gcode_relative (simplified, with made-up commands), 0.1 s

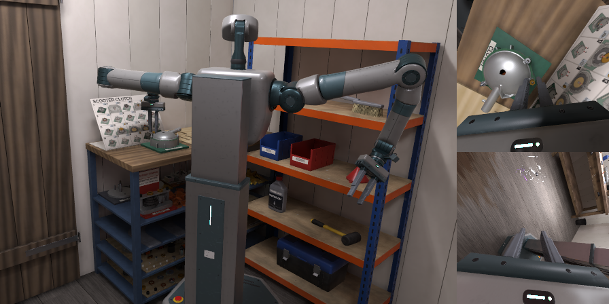R 16 -529 899, -64 30 -71, -31 74 60, 42. L 384 633 951, -1 0 -100, -29 96 0, 21. Base. Camera -1478 -582 1470, 89 36 -28, 38 -92 4

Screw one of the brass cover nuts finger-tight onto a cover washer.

T1 G91 G1 X0.0 Y0.0 Z0.0 A0.0 B0.0 C0.0 S42.6
T2 G91 G1 X0.3 Y-0.2 Z1.2 A0.0 B0.1 C11.5 S27.1
